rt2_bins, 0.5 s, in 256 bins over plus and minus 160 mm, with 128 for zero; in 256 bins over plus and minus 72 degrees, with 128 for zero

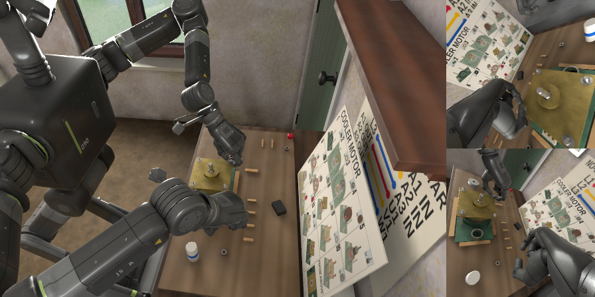R 477 -196 164, -1 -1 -100, 64 77 -1, 9, tips 18 30 106, 18 64 108, 6 43 74, -10 40 66, -21 39 60. L 459 54 104, 7 11 -99, -84 54 0, 2, tips 17 -34 106, 20 -57 109, 6 -45 63, -10 -42 57, -22 -41 51. Base. Camera 546 -529 744, -13 70 -70, 99 15 -3

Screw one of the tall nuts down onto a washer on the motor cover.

0 128 128 128 128 128 128 232 128 128 128 128 128 128 128 128 128 128 128 128 128 128 128 128 126 128 128 128 68 255 128 128 128 128 128 128 128 128 128 128 128 128 128 128 128 128 128 128
